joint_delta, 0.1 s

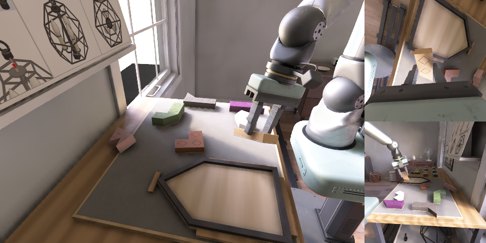R joints -32 -4 13 125 0 42 -71, 323 283 109, 21 19 -96, 87 41 27, 38. Torso joints 345. Base. Camera 394 724 392, 21 -83 -53, -97 -23 -2

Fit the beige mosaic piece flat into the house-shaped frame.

R511504509497518481661492 B500500500
